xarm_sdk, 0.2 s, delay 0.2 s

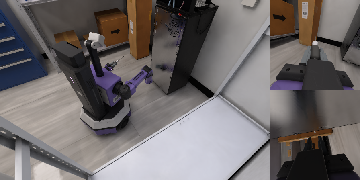R 708 -92 241, 87 49 -1, -1 0 -100, 23. L 487 300 291, 100 0 0, 0 -100 -5, 29. Base. Camera -403 -727 1312, 51 41 -76, 60 -80 -3
right.set_servo_cartesian([708.4, -91.6, 240.7, -90.4, 0.1, -60.7])
right.set_gripper_position(207)
left.set_servo_cartesian([487.5, 300.2, 290.8, -88.6, -87.1, -91.3])
left.set_gripper_position(265)
base.move(0.0, 0.0, 0.0)

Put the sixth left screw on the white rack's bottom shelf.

right.set_servo_cartesian([716.3, -85.5, 240.4, -90.2, 0.3, -61.0])
left.set_servo_cartesian([487.5, 300.1, 291.0, -86.4, -87.1, -93.5])
left.set_gripper_position(178)
